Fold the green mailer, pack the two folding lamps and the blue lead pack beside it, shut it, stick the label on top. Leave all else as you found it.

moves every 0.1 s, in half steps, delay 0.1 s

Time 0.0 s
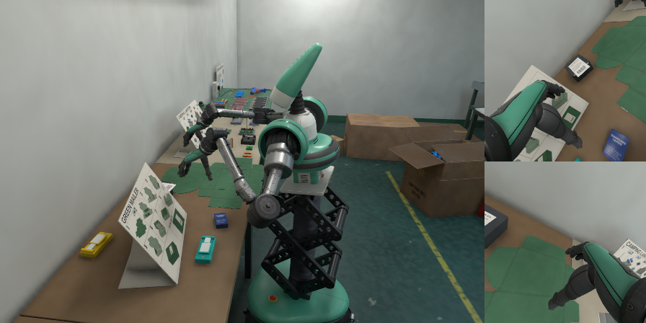C524 R438658650501600500408501540096t515488623i521606624m504606625r487607622l472604602e526629692 L453649548500600500592500461096t515512623i521394624m504394625r487393622l472396602e517649483

hold
R500492500e503472505 L500492500e496506507
R501476498e507430511 L501478498e492508519
R502462501e511406509 L501466498e491500524
R502468501e510414503 L503468500e492496522
Re506440502 L500484500e493504521
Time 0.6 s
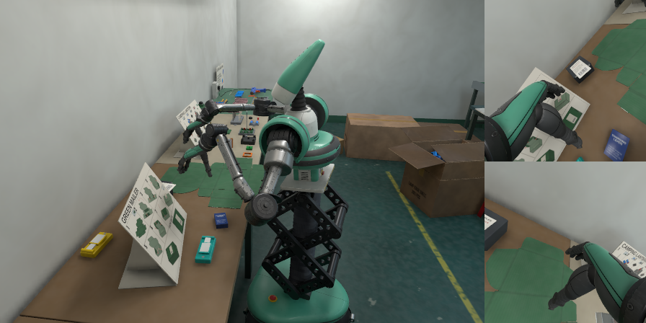C524 R438652650500600500408500540096t515488623i521606624m504606625r487607622l472604602e527613693 L454643548500600500592500461096t515512623i521394624m504394625r487393622l472396602e515649487

Le494510513
hold
L499500502
hold
hold
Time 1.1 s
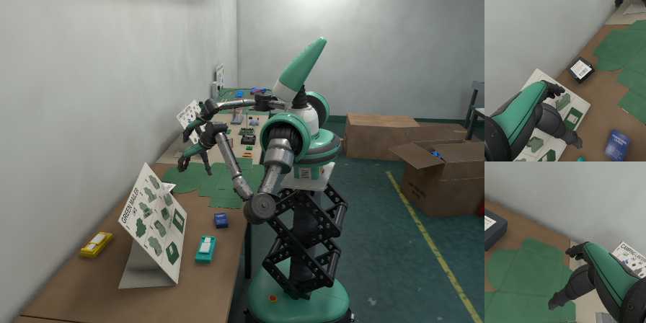C524 R438652650501600500408501540096t515488623i521606624m504606625r487607622l472604602e528610693 L453643548500600500592500461096t515512623i521394624m504394625r487393622l472396602e514651489

B497498502
R500500500 B491493507
B483486513
B475480519
B467474525
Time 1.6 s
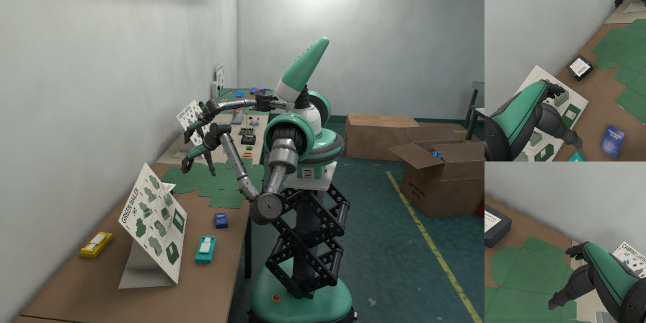C524 R443652648501600500407501537096t515488623i521606624m504606625r487607622l472604602e532610694 L461643546501600500593499464096t515512623i521394624m504394625r487393622l472396602e525651489

B461469529
B458465533
B456464535
B455463536
B455463535
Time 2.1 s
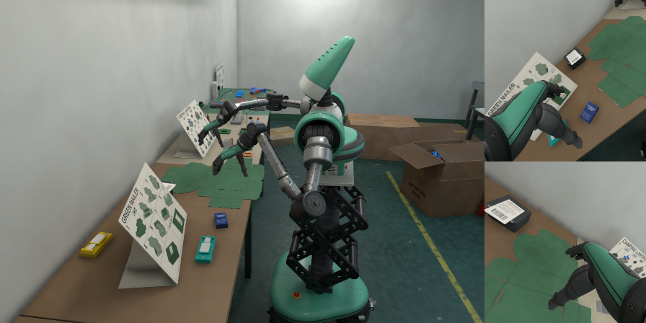C524 R465652641501600500403501526096t515488623i521606624m504606625r487607622l472604602e547610697 L495643542500600500597500475096t515512623i521394624m504394625r487393622l472396602e564651493

B457464533
B460468530
B465472526
B472477522
B480483517
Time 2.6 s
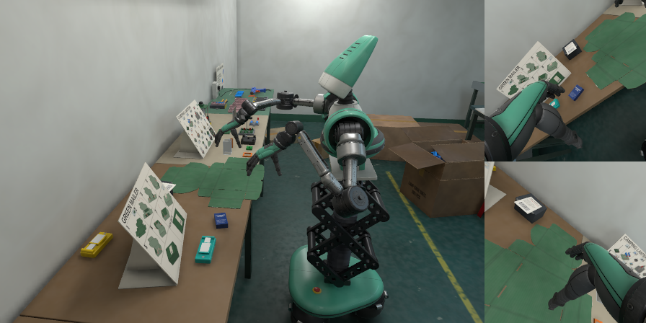C524 R485651637500600500401500516096t515488623i521606624m504606625r487607622l472604602e560610702 L526642543500600500599500485096t515512623i521394624m504394625r487393622l472396602e599651500

B488491510
hold
hold
hold
hold
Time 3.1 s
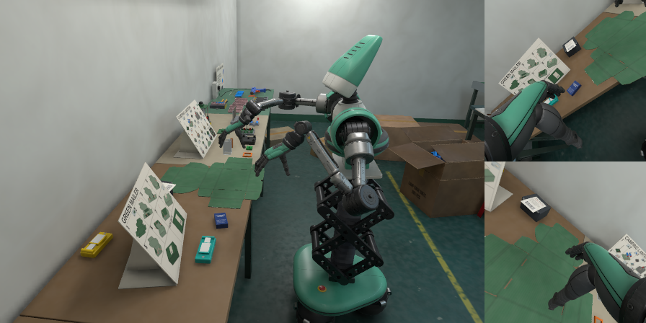C524 R487652636501600500401501514096t515488623i521606624m504606625r487607622l472604602e562610702 L529643542500600500599500487096t515512623i521394624m504394625r487393622l472396602e604651502

hold
hold
hold
hold
hold
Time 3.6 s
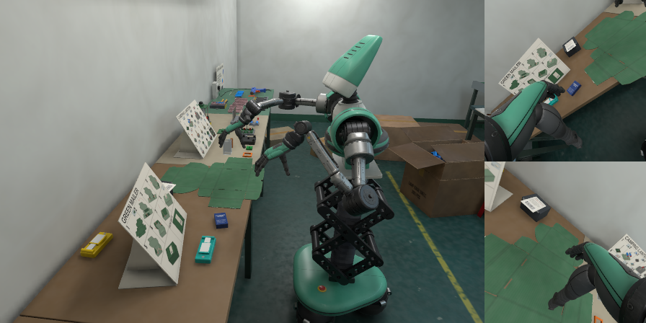C524 R487652636501600500401501514096t515488623i521606624m504606625r487607622l472604602e562610702 L529643542500600500599500487096t515512623i521394624m504394625r487393622l472396602e604651502

R501500498498500499500
R505504491493500496500
R511510478484502494500
R518514463472504490500
R525518448460504485500e502522504
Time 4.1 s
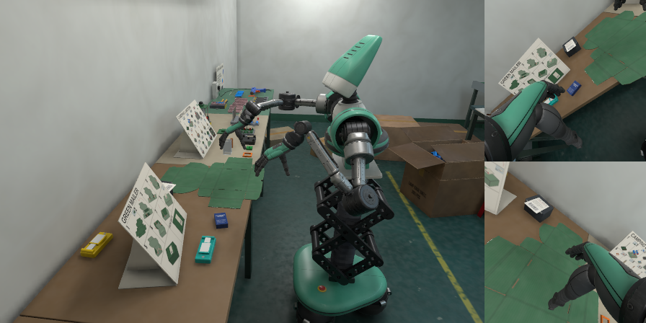C524 R489654631505599489401506515096t515488623i521606624m504606625r487607622l472604602e562612702 L529643542500600500599500487096t515512623i521394624m504394625r487393622l472396602e604651502

R531516435450508479500e503526503
R537512424438512472500e506536505
R540498417427516466500e507544504
R543486414421520458500e512550507
R542466415411526450500e515554507
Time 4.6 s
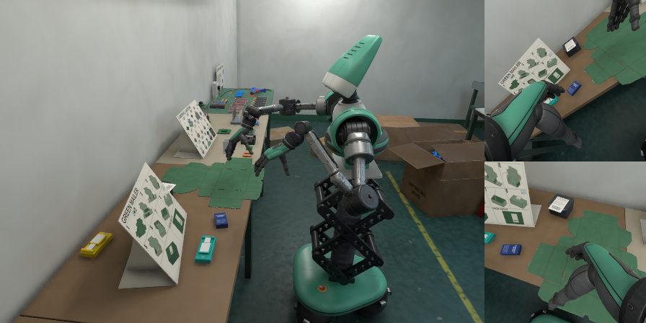C524 R499654609523573436409540513096t515488623i521606624m504606625r487607622l472604602e564622703 L529643542500600500599500487096t515512623i521394624m504394625r487393622l472396602e604651502

R534446424406532441500e519558508
R522426443400536430500e524562509
R504410467394540421500e529566509
R483402496391544412500e535568508
R458394525387546404500e536564506
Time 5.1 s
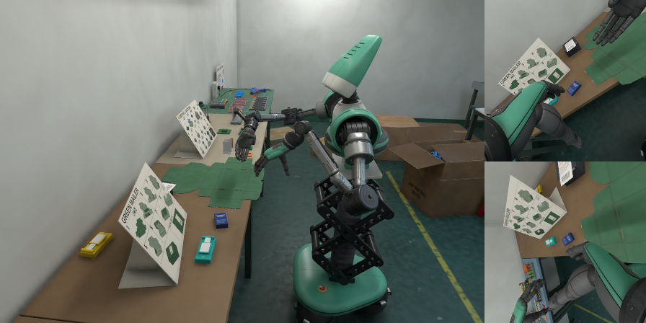C524 R502631595509480402451585478096t515488623i521606624m504606625r487607622l472604602e570638705 L529643542500600500599500487096t515512623i521394624m504394625r487393622l472396602e604651502

R434394555382544398500e534558502
R414408585377542391500e533554498
R401438613374540386500e534550497
R401484636371538383500e535550495
R405532650369536382500
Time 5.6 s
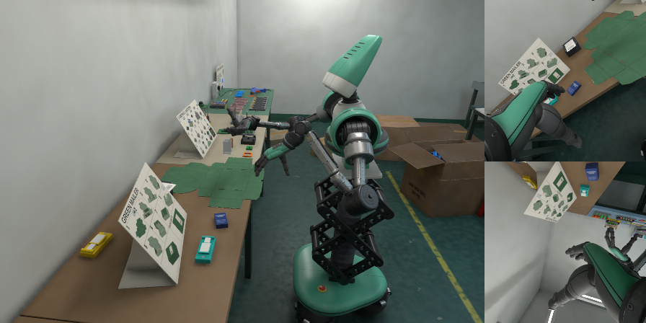C524 R477610621428435475498538407096t515488623i521606624m504606625r487607622l472604602e578650705 L529643542500600500599500487096t515512623i521394624m504394625r487393622l472396602e604651502

R419584651371534380500
R442622639369532382500e539544493
R470652621371534386500e541542495
R496660606380538393500e538536495
R513634604403544410500
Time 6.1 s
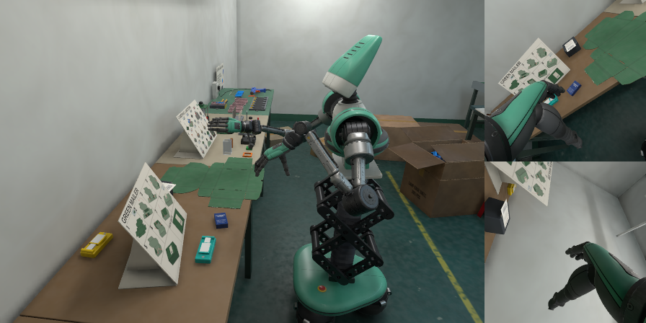C524 R465646658411538525457446428096t515488623i521606624m504606625r487607622l472604602e588661704 L529643542500600500599500487096t515512623i521394624m504394625r487393622l472396602e604651502

R519592612433548427500
R524560613454546439500
R533544605465544445500
R543536593468540448500
R548530576471534453500
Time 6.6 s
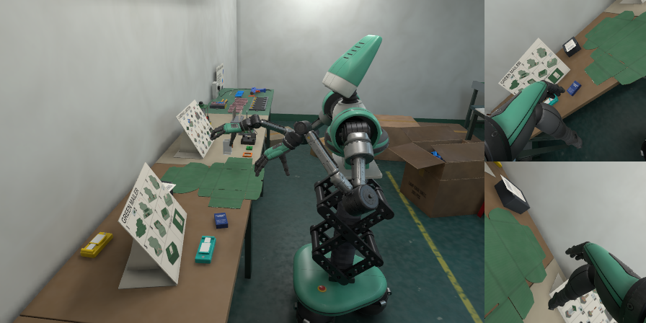C524 R474665684457587522410461479096t515488623i521606624m504606625r487607622l472604602e591661706 L529643542500600500599500487096t515512623i521394624m504394625r487393622l472396602e604651502

R552524563473530457500e501498506
R553520552475526461500e500500503
R551516539478522464500e500498503
R547510531481518469500
R542506524485514474500
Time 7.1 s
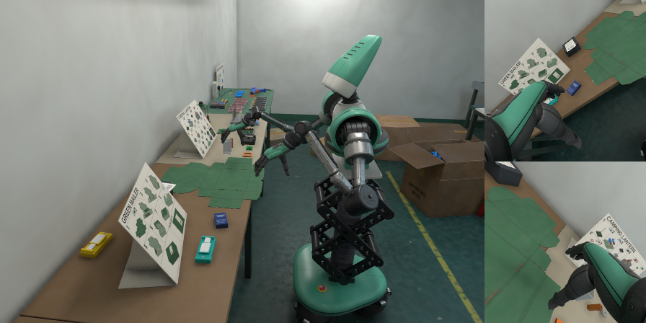C524 R489671696492599507401491506096t515488623i521606624m504606625r487607622l472604602e591661708 L529643542500600500599500487096t515512623i521394624m504394625r487393622l472396602e604651502

R536504519488512480500
R528502513493508484500
R519500508495506488500
R509498505
hold
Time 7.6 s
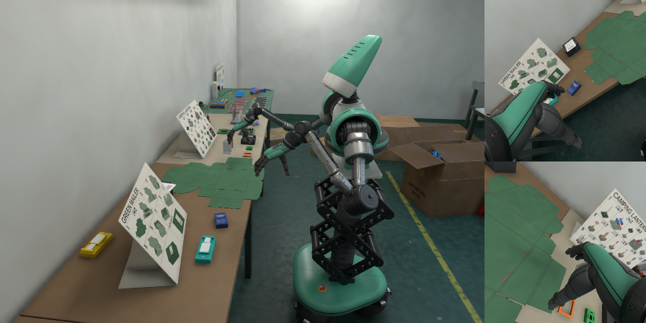C524 R496671699505600500401505513096t515488623i521606624m504606625r487607622l472604602e592660709 L529643542500600500599500487096t515512623i521394624m504394625r487393622l472396602e604651502

R500500500498500499500
hold
hold
L463520539t500497501i500503501m500503500r500503500l500502501
L426540577500500497500t500492501i500508501m500509500r500509500l500506503
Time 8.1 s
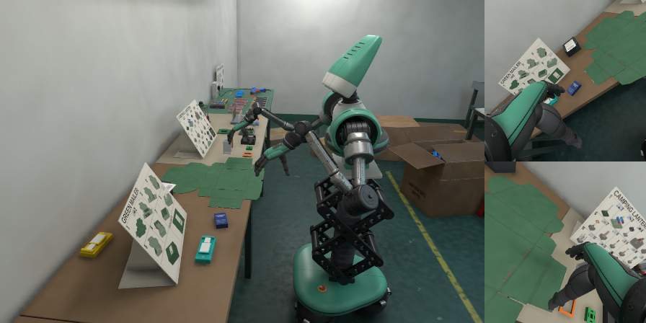C524 R496671699505600499401505513096t515488623i521606624m504606625r487607622l472604602e591660709 L527644545500600501599500487096t515512623i521395624m504394625r487394622l472396603e602649501

L414548585t500488501i500511501m500512500r500512500l500508504
L420546574500498497500t500488500i500512500m500512500r500512500e421470508
L423544574t500489500i500511500m500512500r500512500l500505502e412524547
L416546586t500488500i500511500m500512500r500512500l501507503e403548573
L408550595500500500500t500487500i500511500m500512500r500512500l501512503e405548590
